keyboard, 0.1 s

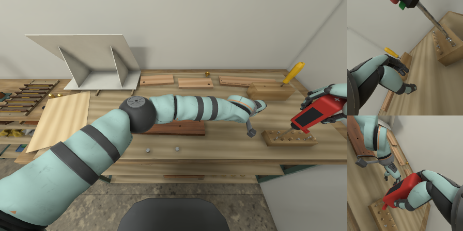R 374 245 200, 8 99 9, -34 -5 94, 35, tips 13 15 104, 21 63 105, 2 64 105. L 331 394 319, 31 90 30, -82 42 -40, 34, tips 13 -16 105, 18 -62 105, 4 -63 105. Base. Head 0 42. Camera 480, 0 79 62, 100 0 0

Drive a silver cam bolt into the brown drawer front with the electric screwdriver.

R> f1 x15
